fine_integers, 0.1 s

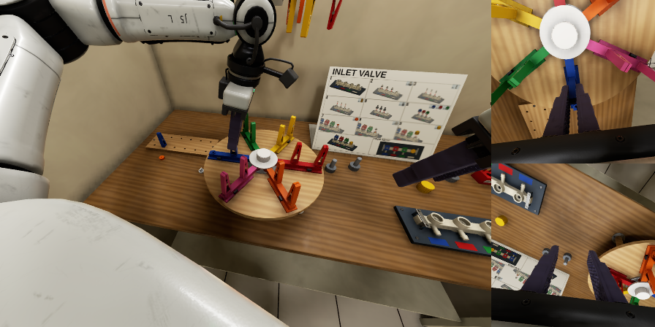R 433 -138 235, 36 10 -93, -55 83 -12, 50. L 433 232 163, -5 17 -98, -95 -31 -1, 11. Base. Head 28 46. Camera 141 38 444, 61 33 -72, 47 -88 0
43291,-13779,23482,-8300,26308,-181,4969,43271,23190,16346,-24490,17742,2164,1077,0,0,0,4895,8013

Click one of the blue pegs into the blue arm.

43284,-13803,23442,-8301,26310,-176,4969,43304,23078,16437,-24511,17760,2081,2677,0,-1,0,4891,8015
